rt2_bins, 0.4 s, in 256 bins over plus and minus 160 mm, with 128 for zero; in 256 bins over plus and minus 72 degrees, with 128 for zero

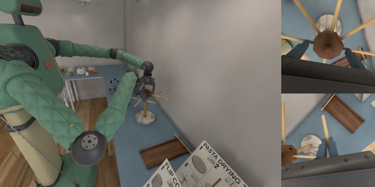R 750 -205 328, 40 -18 -90, -44 -90 -1, 9. L 819 -16 298, 0 0 -100, 78 -63 0, 106. Base. Camera 533 -930 789, 22 85 -48, 97 -23 3

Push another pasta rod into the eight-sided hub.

0 79 187 132 127 125 152 255 128 127 126 127 128 129 95 128 128 128
